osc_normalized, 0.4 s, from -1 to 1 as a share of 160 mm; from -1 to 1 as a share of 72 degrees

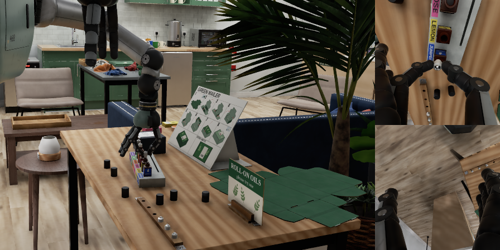R 365 -303 498, 0 0 -100, 0 100 0, 126, tips 0 -75 145, 23 74 147, 0 74 147, -23 74 147. L 432 376 117, -3 -1 -100, 97 23 -4, 10, tips 0 15 145, 23 -80 144, 0 -13 147, -23 -82 144. Base. Camera 487 -1164 566, 5 97 -22, 100 -5 3

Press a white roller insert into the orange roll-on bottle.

[0.000, 0.005, 0.001, 0.000, 0.000, 0.000, -1.00, 0.000, 0.000, 0.000, 0.000, 0.000, 0.000, 0.000, 0.000, 0.000, 0.000, 0.000, 0.000, -0.095, 0.624, 0.026, 0.002, -0.001, -0.031, 1.00, 0.000, -0.006, -0.005, 0.000, 0.000, 0.000, 0.000, 0.006, -0.010, 0.000, 0.000, -0.007, 0.000, 0.000, 0.000]
